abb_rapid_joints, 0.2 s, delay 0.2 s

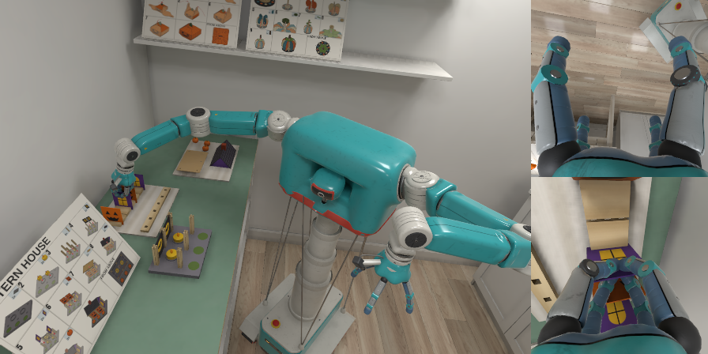R joints 58 71 -63 54 -99 70 -84, 534 -638 83, 15 -20 -97, -17 -97 17, 2, tips 0 -7 123, 7 0 123, 0 8 123, -8 0 123. L joints 79 83 -58 118 -74 97 -35, 385 327 265, 0 0 -100, 0 -100 0, 126, tips 0 73 123, 73 0 123, 0 -73 123, -73 0 123. Torso joints 457. Base. Camera 996 384 934, -66 -48 -58, -64 76 10
T_ROB_R: MoveAbsJ [58.4,71.2,-63.0,53.6,-98.5,70.5,-84.3], vmax, fine, tool0;
T_ROB_R: g_MoveTo 1.7;
T_ROB_R: Set_thumb [0.0,-7.3,122.8];
T_ROB_R: Set_index [7.0,0.0,123.2];
T_ROB_R: Set_middle [0.0,7.8,123.1];
T_ROB_R: Set_ring [-7.9,0.0,122.8];
T_ROB_L: MoveAbsJ [79.1,82.9,-58.0,117.9,-73.8,97.0,-35.3], vmax, fine, tool0;
T_ROB_L: g_MoveTo 126.1;
T_ROB_L: Set_thumb [0.0,72.7,123.1];
T_ROB_L: Set_index [72.8,0.0,123.1];
T_ROB_L: Set_middle [0.0,-72.8,123.1];
T_ROB_L: Set_ring [-72.8,0.0,123.1];
Set_torso [457.3];
Set_base [0.0,0.0,0.0];

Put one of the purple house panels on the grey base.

T_ROB_R: MoveAbsJ [61.1,74.0,-62.3,56.4,-97.9,74.2,-84.2], vmax, fine, tool0;
T_ROB_R: g_MoveTo 0.0;
T_ROB_R: Set_thumb [0.0,5.0,115.4];
T_ROB_R: Set_index [-12.7,0.0,110.3];
T_ROB_R: Set_middle [0.0,-10.5,110.7];
T_ROB_R: Set_ring [10.1,0.0,110.8];
